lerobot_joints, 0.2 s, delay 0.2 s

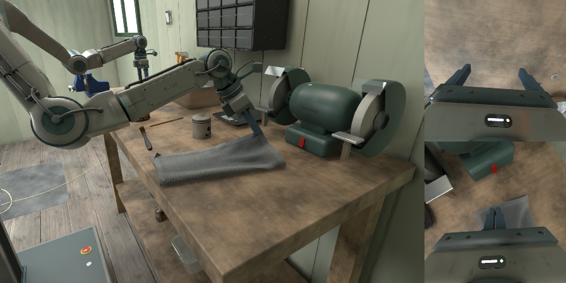R joints 24 31 84 17 -77 21, 682 -535 76, 50 -25 -83, -43 -90 1, 3. L joints 42 22 63 17 -106 -10, 685 464 66, 0 0 -100, 0 -100 0, 110. Torso joints 847. Camera 230 -1034 327, 48 78 -40, 85 -53 -1
{"right_j1.pos": 23.7, "right_j2.pos": 31.4, "right_j3.pos": 83.8, "right_j4.pos": 17.4, "right_j5.pos": -76.9, "right_j6.pos": 21.3, "right_grip.pos": 2, "left_j1.pos": 41.6, "left_j2.pos": 22.2, "left_j3.pos": 62.9, "left_j4.pos": 17.1, "left_j5.pos": -105.9, "left_j6.pos": -10.3, "left_grip.pos": 100, "t1.pos": 847.0}

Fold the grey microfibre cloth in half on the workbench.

{"right_j1.pos": 20.4, "right_j2.pos": 28.2, "right_j3.pos": 83.4, "right_j4.pos": 15.9, "right_j5.pos": -65.9, "right_j6.pos": 11.3, "right_grip.pos": 3, "left_j1.pos": 41.6, "left_j2.pos": 22.2, "left_j3.pos": 62.7, "left_j4.pos": 17.1, "left_j5.pos": -105.8, "left_j6.pos": -10.3, "left_grip.pos": 100, "t1.pos": 847.0}
